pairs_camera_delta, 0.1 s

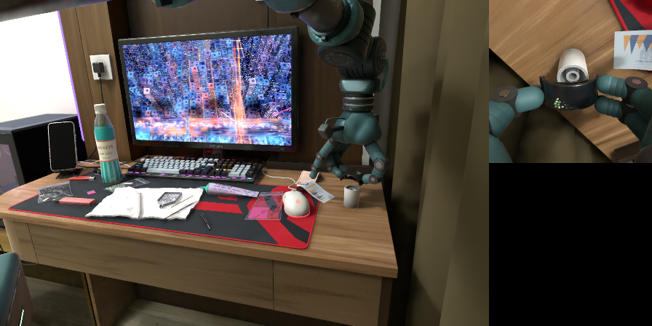R 234 33 701, 4 95 29, -60 -21 77, 44, tips 0 -33 129, 35 82 143, 12 29 131, -12 29 131, -35 82 142. Camera 317, -4 -95 -30

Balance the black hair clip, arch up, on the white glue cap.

position x=+3 y=+4 z=+3 rotation rx=+0.3 ry=+0.0 rz=-0.3 grip=-15 thumb thumb_x=+0 thumb_y=+5 thumb_z=-1 index index_x=+0 index_y=+1 index_z=+0 middle middle_x=+0 middle_y=-3 middle_z=-1 ring ring_x=+0 ring_y=-3 ring_z=-1 little little_x=+0 little_y=+0 little_z=+0
